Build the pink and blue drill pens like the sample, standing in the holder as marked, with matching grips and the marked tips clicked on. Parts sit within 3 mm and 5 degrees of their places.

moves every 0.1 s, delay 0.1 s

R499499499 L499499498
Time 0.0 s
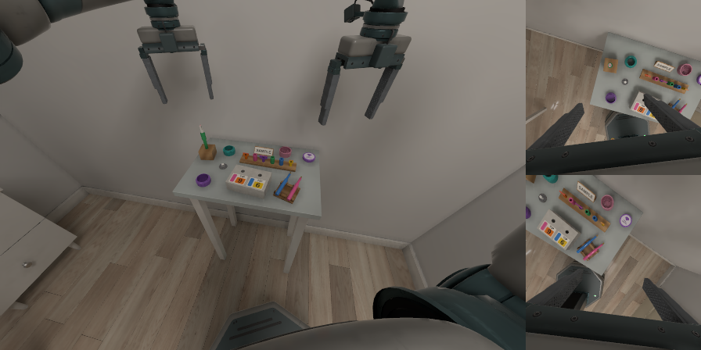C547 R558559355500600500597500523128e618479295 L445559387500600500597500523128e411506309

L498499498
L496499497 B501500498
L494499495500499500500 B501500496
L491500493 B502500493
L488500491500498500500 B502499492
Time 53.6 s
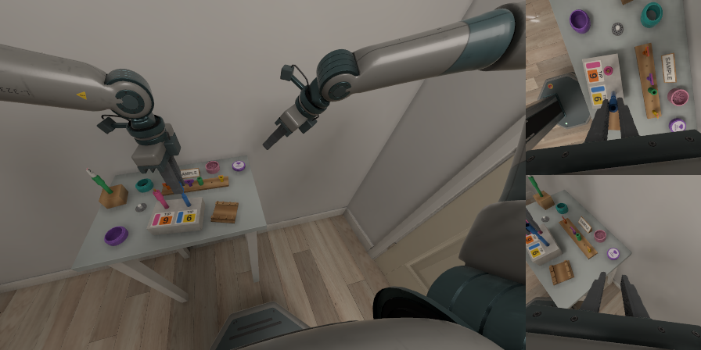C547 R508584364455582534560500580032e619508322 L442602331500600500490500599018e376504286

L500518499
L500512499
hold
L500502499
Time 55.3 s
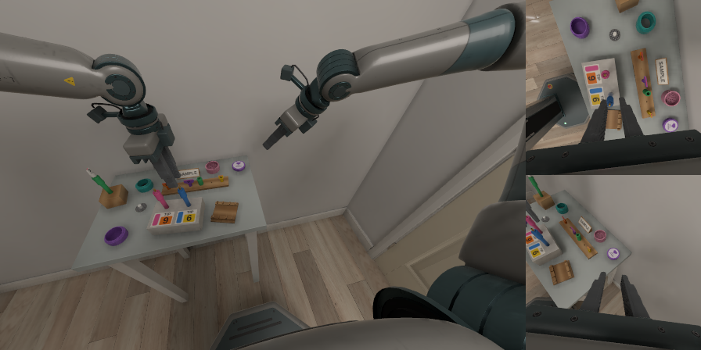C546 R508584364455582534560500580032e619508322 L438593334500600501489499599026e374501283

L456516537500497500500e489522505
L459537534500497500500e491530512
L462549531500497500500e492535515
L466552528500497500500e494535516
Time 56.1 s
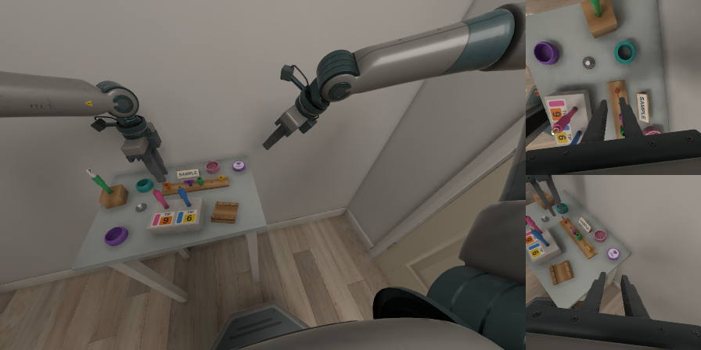C547 R508584364455582534560500580032e619508322 L415613354500600500483501598026e369517287

hold
hold
hold
hold
L500504499500497500500
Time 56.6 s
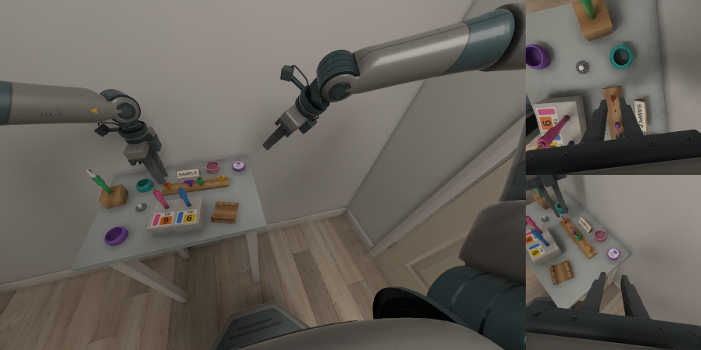C547 R508584364455582534560500580032e619508322 L413617356500600500482500598026e369520289

L500509498500495500500
L500515498500495500500
L500519498
L500520499501498500500
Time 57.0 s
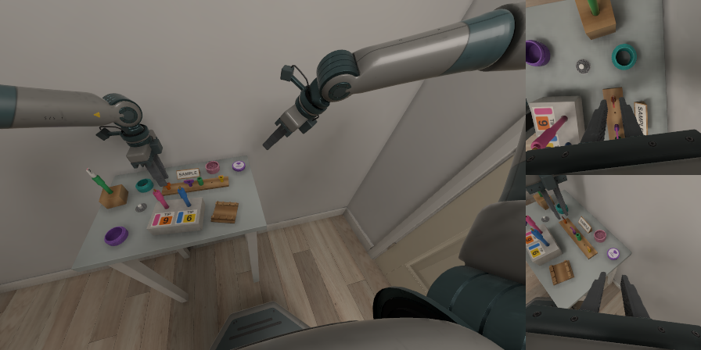C547 R508584364455582534560500580032e619508322 L413620356500600500477500597026e369521289

L500518499
L500512499
hold
hold
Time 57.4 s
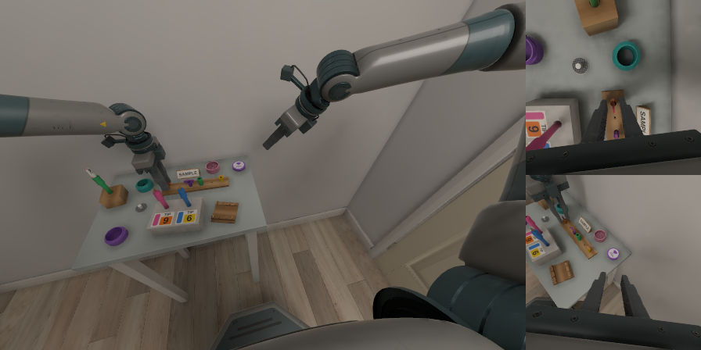C547 R508584364455582534560500580032e619508322 L413626356500600500476500597026e369525291

hold
L500499499500500500474
hold
hold
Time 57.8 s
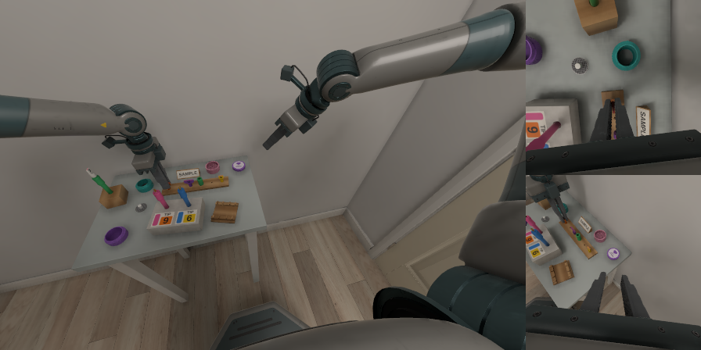C547 R508584364455582534560500580032e619508322 L413626356500600500476500597003e368525291

hold
L500497499
L500487499e502493499
L500473498e502486496
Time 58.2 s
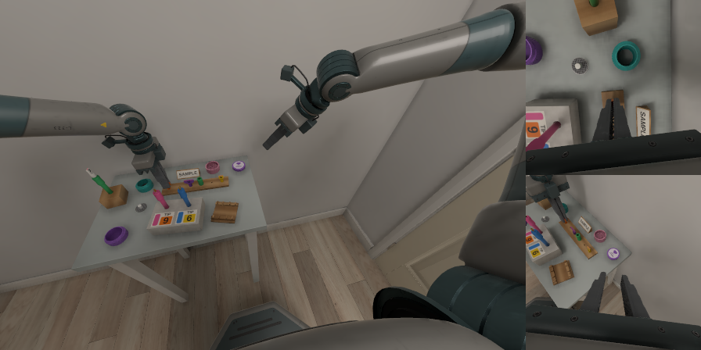C547 R508584364455582534560500580032e619508322 L413626356500600500476500597003e369525291

L502456495e501477491
L504444490500501500500e500472486
L509439480500503500500e498468481
L513439470500505500500e496468476
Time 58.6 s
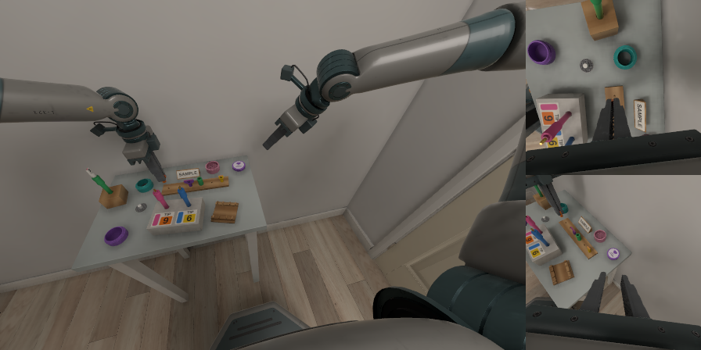C547 R508584364455582534560500580032e619508322 L413613354500600501477499597003e368518288

L516442461499506500500e495469474
L518446456499507500500e494472473
L519455453499507500500e494475474
L520465452499507500500e495479476
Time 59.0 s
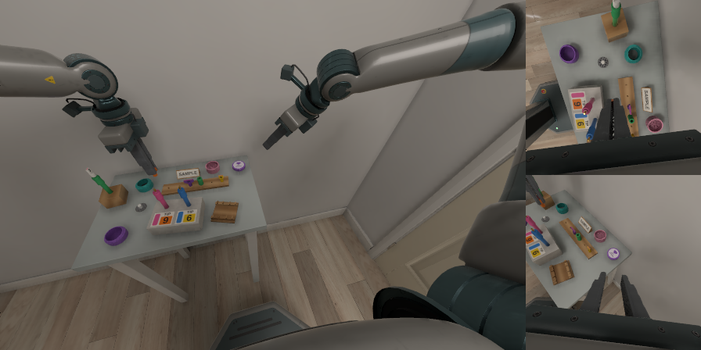C547 R508584364455582534560500580032e619508322 L419593341500600501484499599003e366506277

L517479458499505500500
L514489466499504499500
L509496479
hold
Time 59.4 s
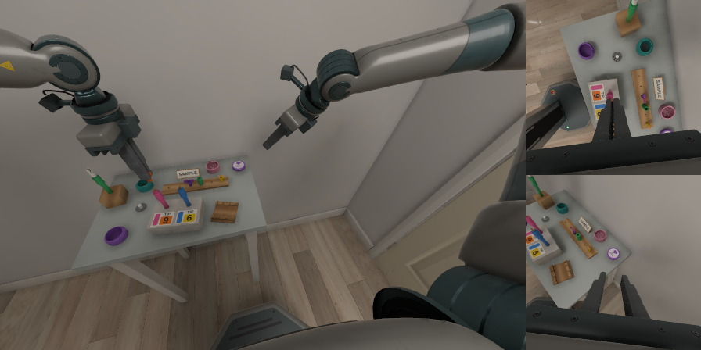C546 R508584365455582534560500580032e619508322 L423588330500600501489499599003e364502272

hold
hold
hold
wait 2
L500507499
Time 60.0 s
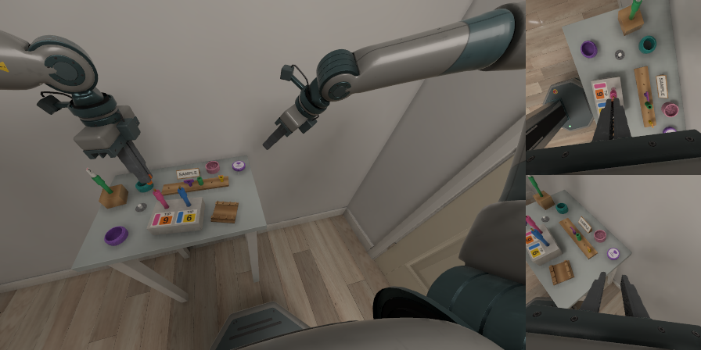C546 R508584365455582534560500580032e619508322 L424588329501600500489500599003e364502271

L500515499
L499519499
L499518499
L500515499
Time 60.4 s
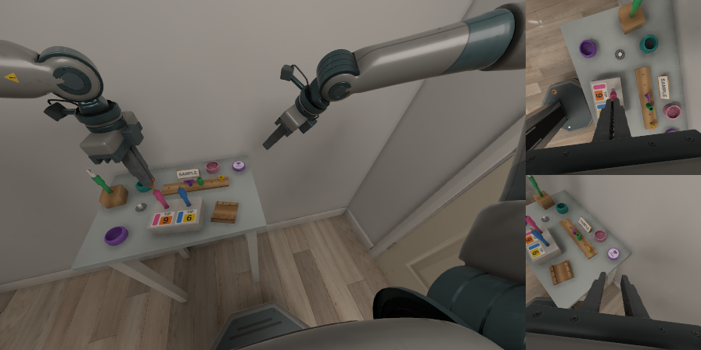C547 R508584365455582534560500580032e619508322 L424593329501600500489500599003e363504272

L500512499
L501511499e503502506
L500511499e503502506
L500513499e502504506
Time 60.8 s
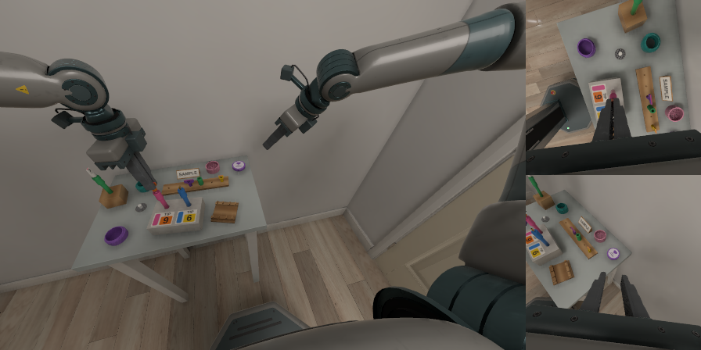C546 R508584365455582534560500580032e619508322 L424596329501600500489500599003e363505273

L499515498
hold
L499511498
hold
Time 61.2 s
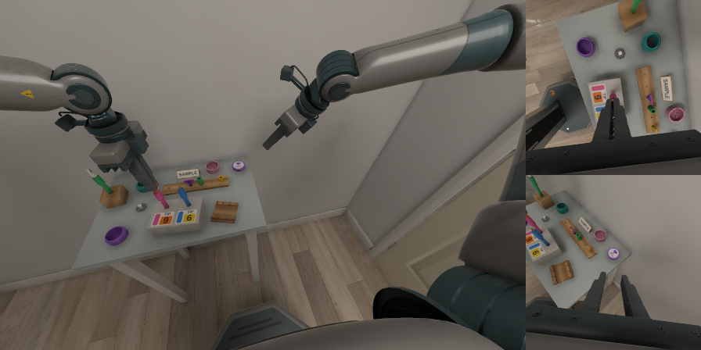C546 R508584365455582534560500580032e618508323 L424597329500600501489499599003e363506274

hold
L499506499
L499501498
L499500498
L499500498500500500523
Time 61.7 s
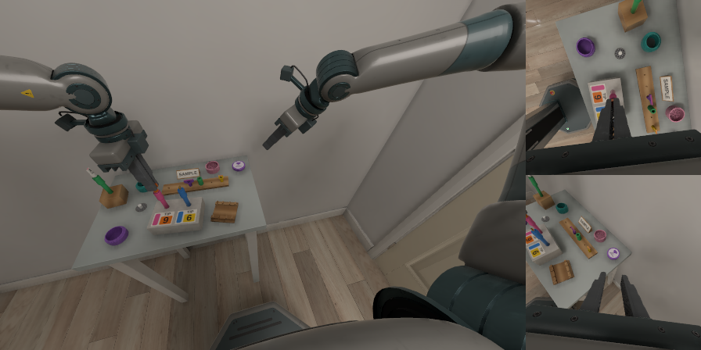C546 R508584365455582534560500580032e618508323 L424597329500600501489500599003e363506274

hold
hold
hold
hold
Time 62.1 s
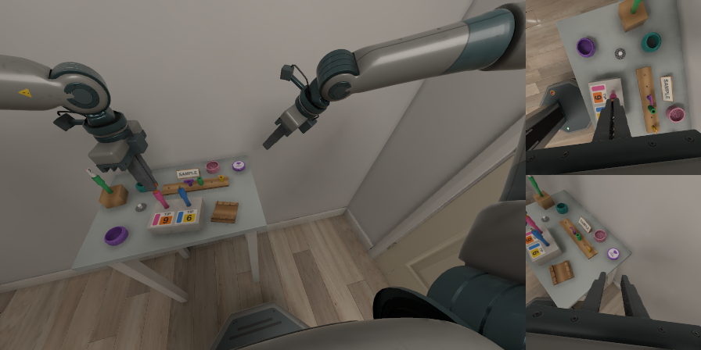C546 R508584365455582534560500580032e619508322 L424597329501600501489500599003e363505273

hold
L500497499
L501487500
L505475501
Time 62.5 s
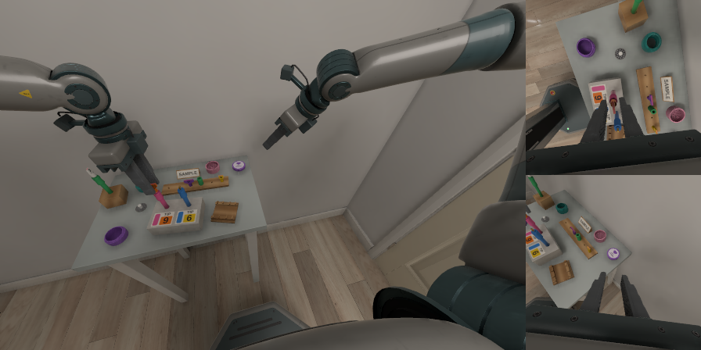C547 R508584364455582534560500580032e619508322 L424597329500600500489500599026e363505273

L518470507500499501500
L535471514e530480522
L550482521500498501500e542481536
L558493527500498500500e549487544
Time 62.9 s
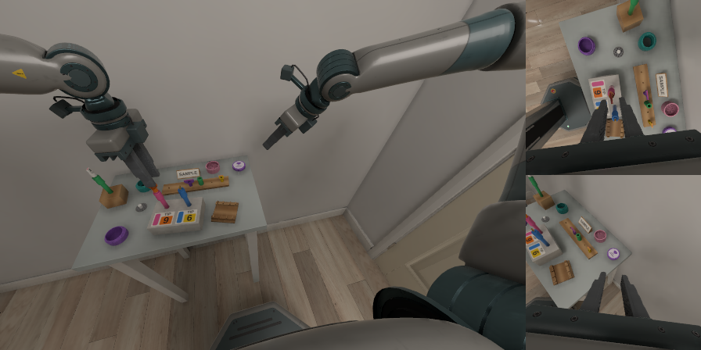C546 R508584365455582534560500580032e619508322 L428589331500600500489500599026e367501275

L559508532500497500500e550497548
L554520536e549507549
L544532539500498499500e544518548
L535540541500498499500
